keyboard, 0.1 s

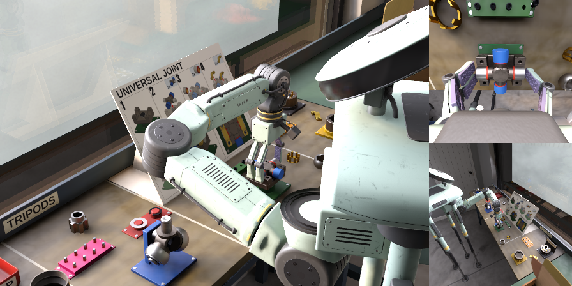R 137 804 1309, 0 100 0, 60 0 80, 96. Base. Camera 876, 0 49 87, 100 0 0

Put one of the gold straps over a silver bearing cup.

> a1 r13 s1
